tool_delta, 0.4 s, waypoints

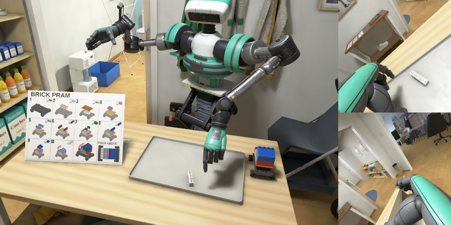R -299 296 1169, 6 34 -94, -100 3 -5, 96, tips 15 -12 123, 21 106 124, 4 106 125, -13 107 122, -28 104 102. L 161 638 774, -1 100 1, 33 -1 94, 51, tips 15 -2 124, 15 -92 125, 6 -43 74, -10 -40 66, -21 -39 60. Camera 732, 1 48 88, 100 -2 0

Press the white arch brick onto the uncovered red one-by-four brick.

R500500500500500500500 L555467537500500456499t500500500i499500500r500500500l500500500
